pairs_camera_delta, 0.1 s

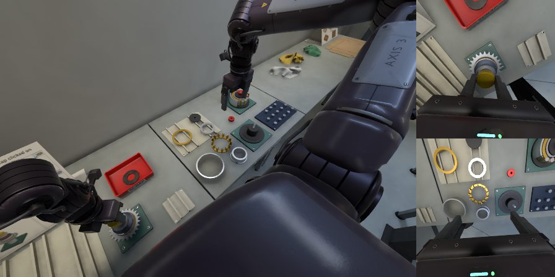R 107 -154 617, 0 62 79, 75 -52 41, 110. L -294 252 473, 0 61 79, 100 -6 5, 40. Base. Camera 674, 0 -61 -79

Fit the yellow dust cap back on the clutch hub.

R: position x=+0 y=+0 z=+0 rotation rx=+0.1 ry=+0.0 rz=+0.0 | L: position x=+0 y=+3 z=+4 rotation rx=+0.1 ry=+0.0 rz=+0.0 grip=-39 | base forward=+0 left=+0 turn_left=+0.0
